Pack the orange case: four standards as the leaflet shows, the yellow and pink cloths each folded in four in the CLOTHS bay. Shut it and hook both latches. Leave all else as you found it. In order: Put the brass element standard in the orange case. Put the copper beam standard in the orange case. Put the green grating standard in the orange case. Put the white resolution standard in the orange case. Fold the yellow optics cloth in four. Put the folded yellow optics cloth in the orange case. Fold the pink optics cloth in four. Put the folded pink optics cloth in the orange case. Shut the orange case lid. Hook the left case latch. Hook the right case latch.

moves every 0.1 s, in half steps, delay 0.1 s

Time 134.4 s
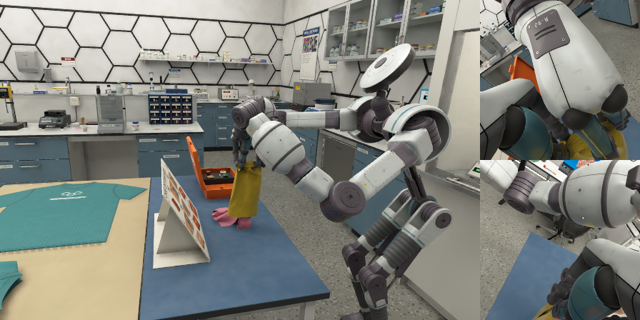C516 R522589561500600500506500400000t519550653i534562655m509569654e553565689 L501589557501600501530501405000t521456654i533439655m508438654e584598486

R460502603e527502565 L460502605
R460502603e529504561 L460502605
R460502603e528502557 L460502605
R461500598e528502553 L462502602
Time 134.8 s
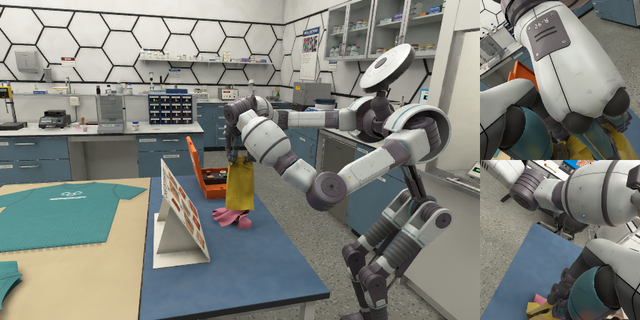C516 R513590582500600500506500400000t519550653i534562655m509569654e559566702 L493590578501600501530501405000t521456654i533439655m508438654e575595501

R465502592e525500545 L465502594500498502500
R469500579e521498537 L469500581
R474502562e516498526 L476500562
R484500543 L484500545
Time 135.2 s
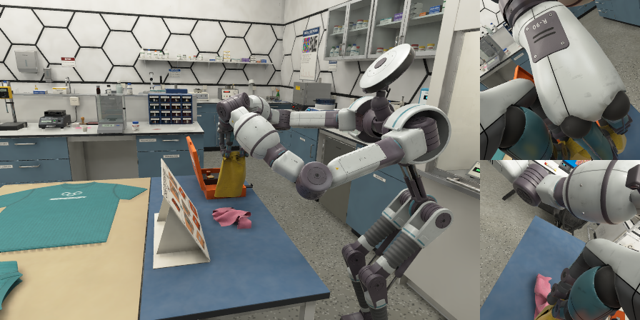C516 R505590601500600500506500400000t519550653i534562655m509569654e564567712 L485590598501600501530501405000t521456654i533438655m508438654e568591516

R491500521 L491500520
hold
hold
L500498498
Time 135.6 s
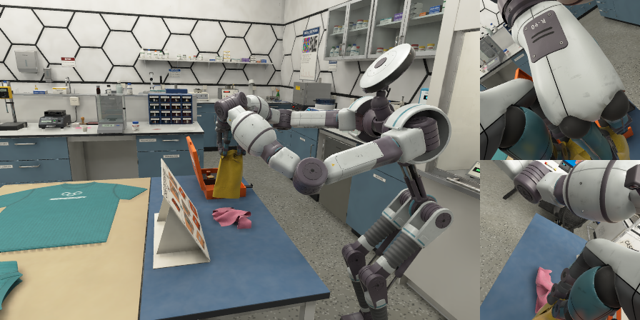C516 R503590607500600500506500400000t519550653i534562655m509569654e565567715 L483590603500600501530501405000t521456654i533438655m508438654e566590520

hold
hold
L500500502
hold
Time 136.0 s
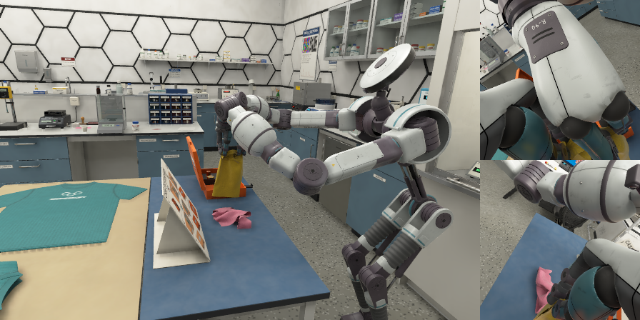C516 R503590606500600500506500400000t519550653i534562655m509569654e565567715 L483590603500600501531501405000t521456654i533438655m508438654e566590520

hold
L500498500
hold
hold
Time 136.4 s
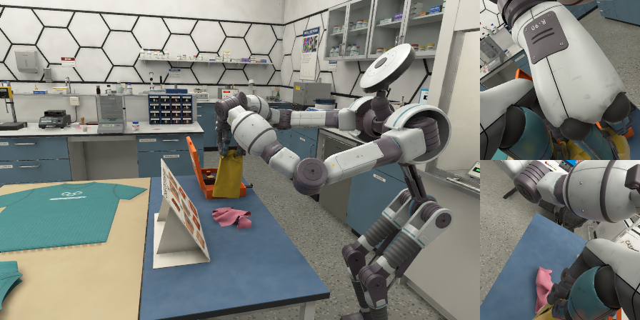C516 R503590606500600500506500400000t519550653i534562655m509569654e565567715 L483590603500600501531501405000t521456654i533438655m508438654e566590520

hold
hold
hold
hold
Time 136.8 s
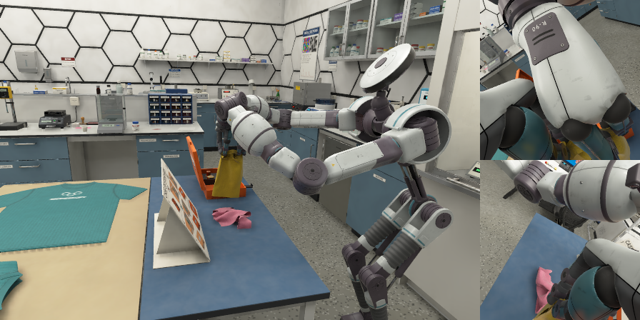C516 R503590606500600500506500400000t519550653i534562655m509569654e565567715 L483590604500600501531501405000t521456654i533438655m508438654e566590520

hold
hold
hold
hold
R497504519 L497508519
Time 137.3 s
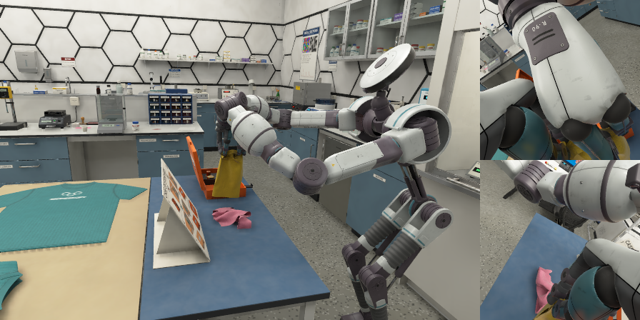C516 R503590606500600500506500400000t519550653i534562655m509569654e565567715 L483590604500600501531501405000t521456654i533438655m508438654e566590520

R495510539 L493516539
R491518564500498500500 L491524566
R489524578 L489530580500500500500
R486530585e532508542 L487538583500498500500
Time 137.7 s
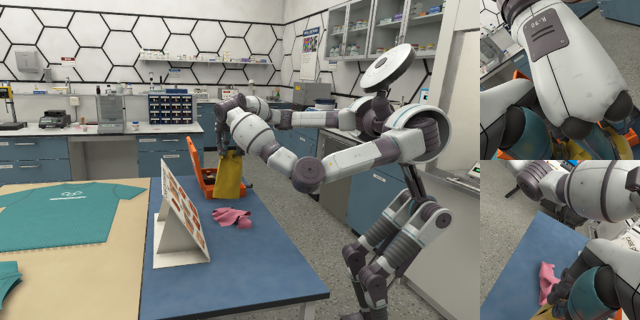C516 R502592615500600501507501400000t519550653i534562655m509569654e568568718 L481593612500600501530501405000t521456654i533438655m508438654e565590525

R485536583e532508540 L487542579
R484544575e529512534 L486548573
R484552569e528518528 L485554567
R485560567e526520525 L485558565
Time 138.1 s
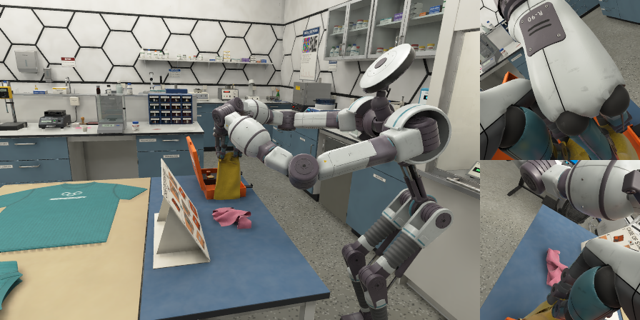C516 R499600631500600500507500400000t519550653i534562655m509569654e574570727 L478602628501600501531501405000t521456654i533438655m508438654e564591537

R483558567e525518523 L485556565e499498538
R484558569e523518521 L487556568e492482531
R482552571e521514519 L484552569e490466532
R482548575e521510517 L484546575e488458542
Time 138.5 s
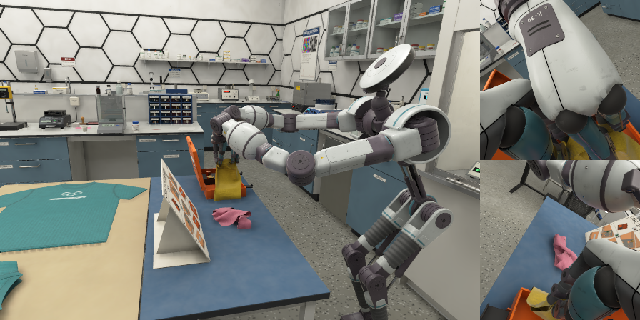C516 R495612645500600500507500400000t519550653i534562655m509569654e579574731 L475614642500600501531501405000t521456654i533438655m508438654e563590546

R481542579e519508518 L483542577e489454554
R481538581e516508514 L483538581e493454566
R483536579e514508512 L481536581e499452579
R484534573e512506510 L482532573e504452582
